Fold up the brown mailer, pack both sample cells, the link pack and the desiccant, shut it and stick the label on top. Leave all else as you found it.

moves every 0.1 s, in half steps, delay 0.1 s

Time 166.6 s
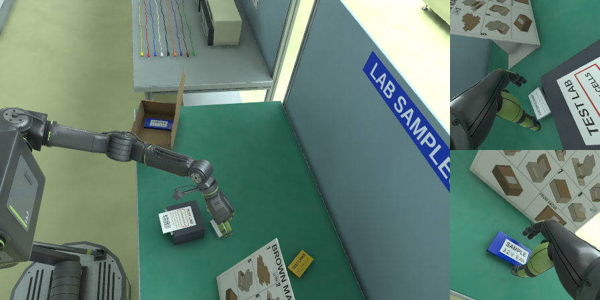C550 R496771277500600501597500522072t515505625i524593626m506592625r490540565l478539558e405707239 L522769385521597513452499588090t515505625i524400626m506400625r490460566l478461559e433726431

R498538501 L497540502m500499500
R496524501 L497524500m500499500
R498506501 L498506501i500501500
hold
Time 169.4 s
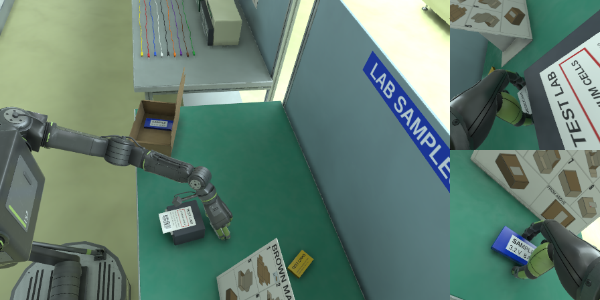C550 R496778277500600501597500522063t515506624i524582625m506586625r490540565l479539559e406708240 L521777385521597512452500588065t516490625i523409626m506410625r490460563l479460556e432729429

Rt501523497i499489499m500490499r500500497l501500497 Lt500481498i500512500m500513499r500500497l500500498
Rt501521497i499486499m500491499r500500497 L498498501t500480498i500513500m500514499r500500497l500500498
Rt502521497l500500498 Ll500499498
Rt502522496r500500497l500500498 Lr500499497l500499498
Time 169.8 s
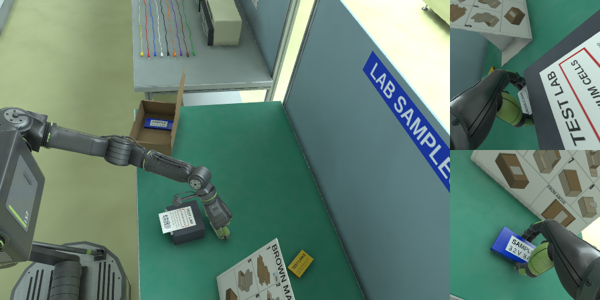C550 R496778277500600501598500522051t515513624i523578625m507579625r490540561l479539555e406708240 L521777385521597512452500588064t515491625i524411626m507411625r490460560l479460554e432729430

Rt502523496l500500498
R497498502r500501497l500501498 L498496501t501479497r500499498l500499498
R497482502 L498480501
R497460500 L498458501
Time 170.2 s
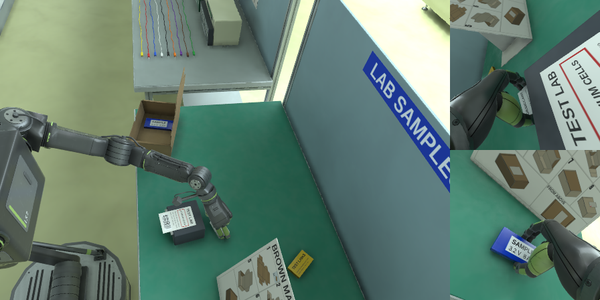C550 R496778277500600501597500522051t515513624i523578626m507579625r490541558l479540553e406708240 L521777385521597512452500588064t515491625i524412626m507412625r490459557l478458552e432729430

R501432489m499492498r500501498l500501498 L508430507m499511498r500499499
R503414478 L517414515t501478497i498514499m500509498
R506402469 L525402516
R505406468r499502499l500501500 L528406516e524418478
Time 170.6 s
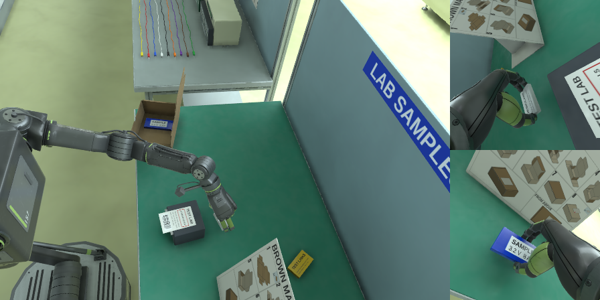C550 R497764273500600500597500522051t515513624i523579626m506579625r490542556l478541551e404704239 L524762387521597512452500588059t515489624i524412625m506416625r490458556l478458551e434723431

R501438479 L517436512e516438488
R499476493
R498494501
Lt503479498r499499500
